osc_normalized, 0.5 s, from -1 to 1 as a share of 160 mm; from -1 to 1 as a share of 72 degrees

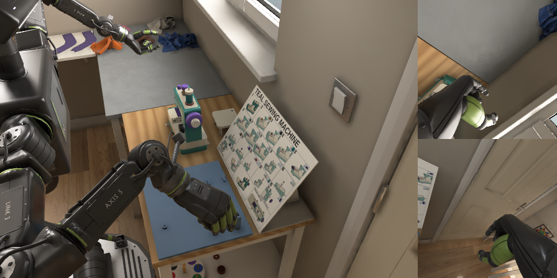R 410 -434 291, 14 -10 -98, 81 -56 17, 23, tips 15 20 124, 15 73 125, 7 44 74, -10 40 66, -22 39 59. L 458 550 288, 100 0 4, -4 -9 100, 29, tips 15 -16 124, 15 -77 125, 6 -43 74, -10 -40 66, -21 -39 60. Base. Camera 259 -878 930, 22 73 -64, 95 -30 -1

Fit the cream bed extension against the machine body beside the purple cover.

[0.000, 0.000, 0.000, 0.000, 0.000, 0.000, 0.51, 0.000, 0.000, 0.000, 0.000, 0.000, 0.000, 0.000, 0.000, 0.000, 0.000, 0.000, 0.000, 0.000, 0.000, 0.000, 0.054, -0.045, -0.313, -0.880, -0.072, 0.524, 0.40, 0.000, 0.000, 0.000, 0.000, 0.000, 0.000, 0.000, 0.000, 0.000, 0.000, 0.000, 0.000, 0.000, 0.000, 0.000, 0.000, 0.000, 0.000]
